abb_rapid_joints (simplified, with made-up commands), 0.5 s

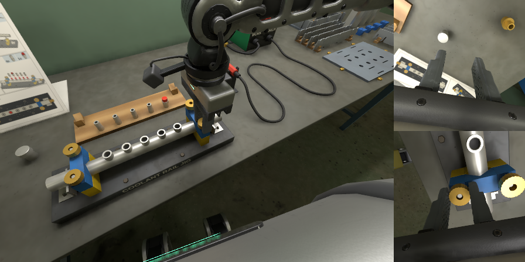R joints 108 38 -101 126 -78 82 -14, 328 -104 105, 0 1 -100, 99 16 0, 27. L joints 109 73 -81 116 -78 111 -101, 362 332 216, 8 6 -99, -56 83 0, 37. Torso joints 322. Base. Head -17 54. Camera 111 -21 386, 57 -18 -80, -30 -95 0
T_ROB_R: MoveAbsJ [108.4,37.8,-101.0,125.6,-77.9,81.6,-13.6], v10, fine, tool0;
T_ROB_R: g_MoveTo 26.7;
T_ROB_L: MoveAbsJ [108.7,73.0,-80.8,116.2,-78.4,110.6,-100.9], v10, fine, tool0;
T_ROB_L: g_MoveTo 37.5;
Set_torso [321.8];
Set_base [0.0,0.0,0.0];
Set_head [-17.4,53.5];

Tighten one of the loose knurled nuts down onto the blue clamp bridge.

T_ROB_R: MoveAbsJ [113.4,37.3,-106.3,126.2,-75.9,78.0,49.5], v50, fine, tool0;
T_ROB_R: g_MoveTo 0.2;
T_ROB_L: MoveAbsJ [108.8,73.0,-80.8,116.4,-78.3,110.7,-100.7], v10, fine, tool0;
Set_base [-0.1,0.0,0.0];
Set_head [-17.5,53.5];
